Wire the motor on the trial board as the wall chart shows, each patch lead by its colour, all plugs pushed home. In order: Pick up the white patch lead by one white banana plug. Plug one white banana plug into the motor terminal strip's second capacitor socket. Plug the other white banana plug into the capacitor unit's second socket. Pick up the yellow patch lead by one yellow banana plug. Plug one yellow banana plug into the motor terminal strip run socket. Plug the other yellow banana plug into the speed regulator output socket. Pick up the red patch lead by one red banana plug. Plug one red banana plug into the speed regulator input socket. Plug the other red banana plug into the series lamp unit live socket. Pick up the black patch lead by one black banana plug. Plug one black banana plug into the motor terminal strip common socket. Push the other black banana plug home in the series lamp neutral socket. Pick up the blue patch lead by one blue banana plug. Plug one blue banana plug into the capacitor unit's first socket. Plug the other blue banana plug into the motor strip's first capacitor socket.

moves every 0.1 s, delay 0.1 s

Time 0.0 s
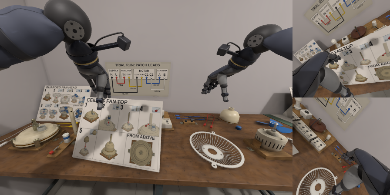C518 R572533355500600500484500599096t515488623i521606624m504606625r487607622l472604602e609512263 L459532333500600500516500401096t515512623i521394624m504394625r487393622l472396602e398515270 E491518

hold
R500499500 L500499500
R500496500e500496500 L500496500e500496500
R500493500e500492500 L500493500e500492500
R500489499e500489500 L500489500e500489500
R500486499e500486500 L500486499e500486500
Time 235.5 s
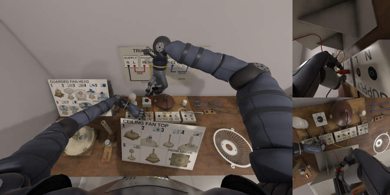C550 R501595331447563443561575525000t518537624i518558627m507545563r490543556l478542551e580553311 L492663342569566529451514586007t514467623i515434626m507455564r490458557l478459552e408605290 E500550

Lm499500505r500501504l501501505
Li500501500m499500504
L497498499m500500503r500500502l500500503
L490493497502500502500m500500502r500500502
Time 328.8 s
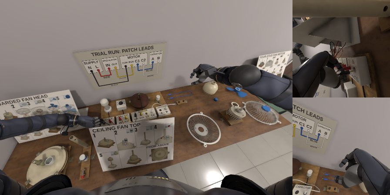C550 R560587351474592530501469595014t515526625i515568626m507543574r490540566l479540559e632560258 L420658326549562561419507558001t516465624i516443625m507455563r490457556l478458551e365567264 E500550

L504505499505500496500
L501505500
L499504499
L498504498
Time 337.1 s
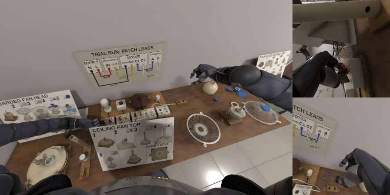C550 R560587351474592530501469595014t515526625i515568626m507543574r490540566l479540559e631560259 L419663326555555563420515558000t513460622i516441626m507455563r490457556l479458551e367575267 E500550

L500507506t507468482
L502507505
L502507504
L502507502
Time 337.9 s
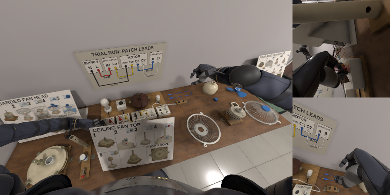C550 R560587351474592530501469595014t515526625i515568626m507543574r490540566l479540559e632560259 L419663326555555563419515557000t512460622i516441626m507455563r490457556l479458551e367575267 E500550

L498507503
L499506504499500501500
L500507504
hold
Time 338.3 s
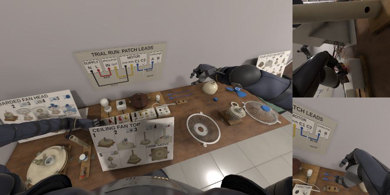C550 R560587351474592530501469595014t515526625i515568626m507543574r490540566l479540559e631560259 L419663326556554563420517557000t511459622i516440626m507455563r490457556l479458551e367575267 E500550

hold
hold
L500501503
L499501504t507476489i506531485
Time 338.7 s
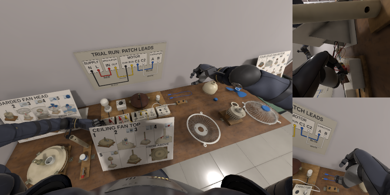C550 R560587351474592530501469595014t515526625i515568626m507543574r490540566l479540559e631560259 L419663326556554562420517557000t511459622i516441626m507455563r490457556l479458551e367576267 E500550

Lt502491497i502511497
Lt499500500i500499500
Lt499502500i499498500
Lt499503499i499498499
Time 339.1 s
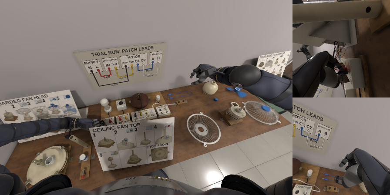C550 R560587351474592530501469595014t515526625i515568626m507543574r490540566l479540559e632560259 L419663326556555562420516557000t512461623i516438626m507455563r490457556l479458551e367575267 E500550

Lt500504499i500498499
Lt502510501i500494499m500501505r500500503l500501503
Lt503510502m500501504r500501504
Lm499501508r500502507l501502506
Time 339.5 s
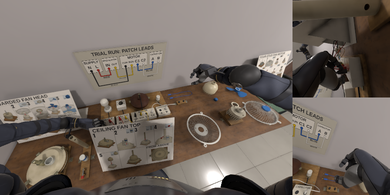C550 R560587351474592530501469595014t515526625i515568626m507543574r490540566l479540559e632560258 L419663326555555562420516557009t512468623i515433625m507456565r490458558l478459552e367575266 E500550

Lt502504501i500501500m499501507r500501504l500501503
Lr499499503
Lr500500502l500500502
Lm500499502r500500502
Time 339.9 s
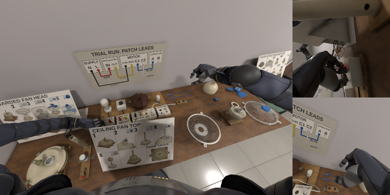C550 R560587351474592530501469595014t515526625i515568626m507543574r490540566l479540559e632560258 L419663326555555562419516557014t515473624i515432625m506457572r490458563l478460556e368575267 E500550

hold
Lr500501501l500500502
L501500500m500500501r500501501
L502498499499500503500r500501501
L504496499499501506500
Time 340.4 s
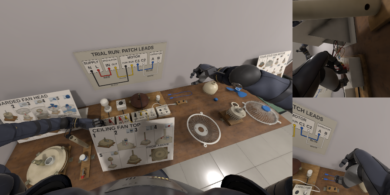C550 R560587351474592530501469595014t515526625i515568626m507543574r490540566l479540559e632560258 L419663326555556562419516557014t515474624i515432625m506456574r490460565l478461559e368575267 E500550

L504495499500501508500r500500501
L504495499500501507500
L503496499500500504500
hold
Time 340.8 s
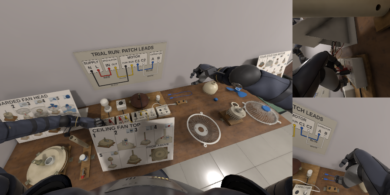C550 R560587351474592530501469595014t515526625i515568626m507543574r490540566l479540559e632560258 L421661326550561561419508558014t515474624i515432625m506457574r490460566l478461560e366571265 E500550

hold
hold
Lt500496500i500504500
L500500500
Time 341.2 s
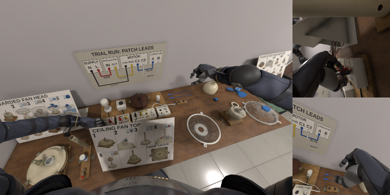C550 R560587351474592530501469595014t515526625i515568626m507543574r490540566l479540559e632560258 L421661326549562562419507558014t515474624i515432625m506457574r490460566l478461560e366570265 E500550

Li500505500
Lt500497500i500505500
Lt500497500i500505500
Li500505500
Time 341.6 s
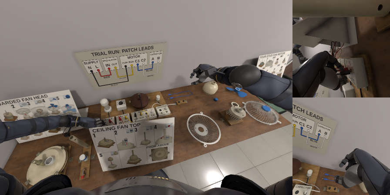C550 R560587351474592530501469595014t515526625i515568626m507543574r490540566l479540559e632560258 L421661326549561562419507558007t515469624i515438625m506456574r490460566l478461560e365570265 E500550

Lt500497500i501505500
Lt500497500i501505500
Lt500499501i500501500
Lt501494499i501507498m500500499r500500499
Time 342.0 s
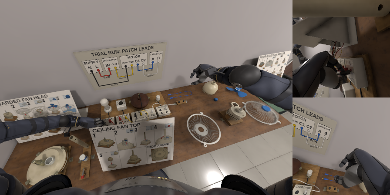C550 R560587351474592530501469595014t515526625i515568626m507543574r490540566l479540559e632560258 L421661326549561562419507558003t515467624i516442626m506456574r490460566l478461560e365570265 E500550

Lt501488496i502514495m500500497r500500497l501500498
Lt502483494i503518493
Lm500500497r500500497l501500497
Lm500500497r500500497
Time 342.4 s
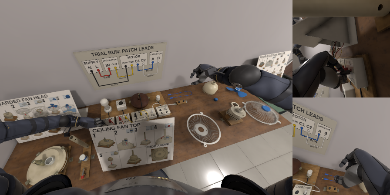C550 R560587351474592530501469595014t515526625i515568626m507543574r490540566l479540559e632560258 L421661326549561562419507558000t515465624i516444625m506456572r490460564l479460558e365570265 E500550

Lm500500497r500500497l501500498
Lm500500497r500500497l500500498
Lt501487496i502514495m500500497r500500497l500500498
Lt501492498i502509497m500500497l500500498
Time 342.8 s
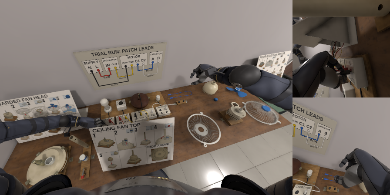C550 R560587351474592530501469595014t515526625i515568626m507543574r490540566l479540559e632560258 L421661326549561562419507558000t515465624i516444625m506456568r490460560l479460555e365570265 E500550

Lt501493498m500500497r500499498l500499498
Lm500500497l500499498
Li501509497
Lt501493498i501507498m500500499
Lt500499499i499500499m500501503r500500502l500500502
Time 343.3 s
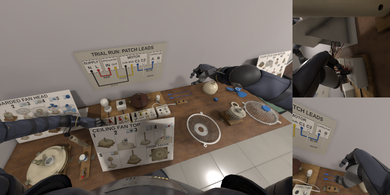C550 R560587351474592530501469595014t515526625i515568626m507543574r490540566l479540559e632560258 L421661326549561562419507558001t515466624i516444626m506456564r491459558l479459552e365570265 E500550

Lt500505500i499492500m500501508r500501506l500501506
Lt500507500i499489500m500500506l500501505
Lt500507500i499489500m500500503l500501502
Lt500504500i499495500m500500502r499500502l500500502
Lm500500502r499500502
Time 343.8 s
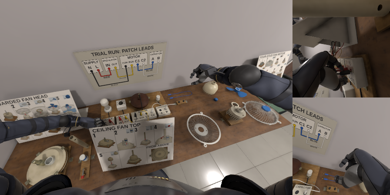C550 R560587351474592530501469595014t515526625i515568626m507543574r490540566l479540559e632560258 L421661326549562562419507558012t515472624i515434626m506456571r491460563l478461557e366570265 E500550

Lm500500502
Lm500500502l501500501
Lr500500501
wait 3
L499499499
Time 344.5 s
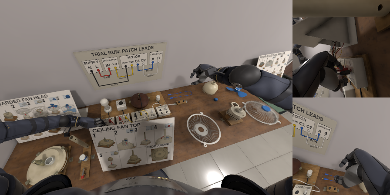C550 R560587351474592530501469595014t515526625i515568626m507543574r490540566l479540559e632560258 L421661326549561562419507558015t515474624i515432626m507457574r490460566l479461559e366570265 E500550

hold
hold
Lt500496500i500505500
Li500506500
Lt500496500i501506500
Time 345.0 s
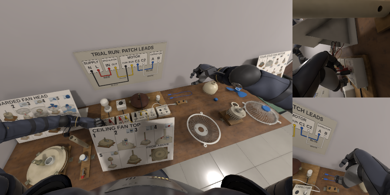C550 R560587351474592530501469595014t515526625i515568626m507543574r490540566l479540559e632560258 L420661326549561562419507558013t515473624i515433626m507457574r490460566l479461559e365570264 E500550

Lt500496500i501506500
Li501506500
Lt500496500i501506500
Lt500496500i501506500
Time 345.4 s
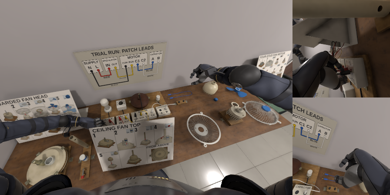C550 R560587351474592530501469595014t515526625i515568626m507543574r490540566l479540559e632560258 L420661326549561562419507558004t515468624i516441626m507457574r490460566l479461559e365570264 E500550

Lt500499500i500503499
Lt500492498i501511497m500500499r500500499l500500499
Lt501485496i502517494m500500497r500500497l500500497
Lt502481494i504521492
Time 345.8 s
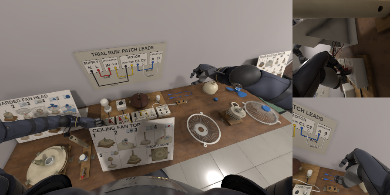C550 R560587351474592530501469595014t515526625i515568626m507543574r490540566l479540559e632560258 L420661326549561562419507558002t515467625i516443626m507457574r490460566l479461559e365570264 E500550

Lm500500497r500500497
Lt502481494m500500497r500500497l501499498
Lm500500497l501499498
Lm500500497r500500497l501499498
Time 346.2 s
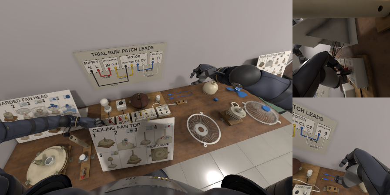C550 R560587351474592530501469595014t515526625i515568626m507543574r490540566l479540559e632560258 L420661326549561562419507558001t515466625i516444626m507457570r490460562l479460556e365570264 E500550

Li504521492m500500497r500499497l500500498
hold
L500501500t503477491i505525489m500500497r500499498l500500498
L499504501t504465484i507536480m500499498l500499498
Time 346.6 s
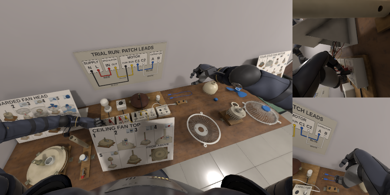C550 R560587351474592530501469595014t515526625i515568626m507543574r490540566l479540559e632560258 L420661326549561562419507558000t515466625i516444626m507457566r490460559l479460553e365570264 E500550

L497507501t505460479i509541475m500499498r500499498
L497508501i509541474m500499498
L497508502r500499499
L497507503499500500500r500499499
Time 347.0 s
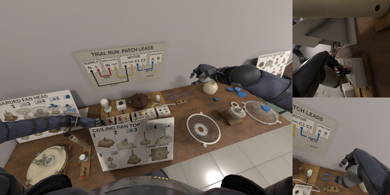C550 R560587351474592530501469595014t515526625i515568626m507543574r490540566l479540559e631560259 L420662326550561562419508558000t512463624i516444626m507455564r490459557l478459552e365571266 E500550

hold
L496506501
L496506499499500500500
L495506498
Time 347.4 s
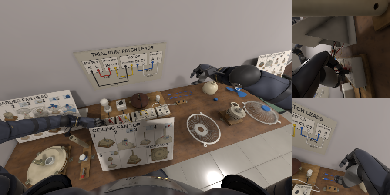C550 R560588351474592530501469595014t515526625i515568626m507543574r490540566l479540559e631560259 L420662327551561561419509558000t512461623i516443627m507455563r490458556l478459551e366572266 E500550

L495506498499499500500
L494507500499499500500
L493507501499500500500
L495506502499500500500
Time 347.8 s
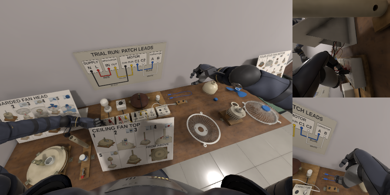C550 R560588351474592530501469595014t515526625i515568626m507543574r490540566l479540559e631560258 L419662326552560561419511558000t511461623i516443627m507455563r490458556l478459551e366572266 E500550

L497506503498499500500
L498507502
L499507501499500500500
L500507499
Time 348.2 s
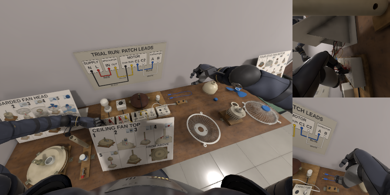C550 R560587351474592530501469595014t515526625i515568626m507543574r490540566l479540559e631560259 L420663327553561560419513558000t511460622i516442627m507455563r490458556l478459551e367573267 E500550

L500506498499500500500
L498506497
L497506496
L496506497
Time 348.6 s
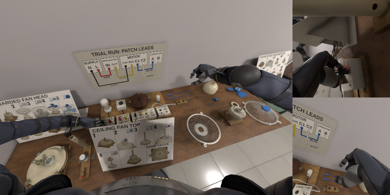C550 R560588351474592530501469595014t515526625i515568626m507543574r490540566l479540559e632560258 L420663326554560559420515558000t510460622i516443627m507455563r490458556l478459551e367574267 E500550

L495506498
L496506499
L497507500
hold
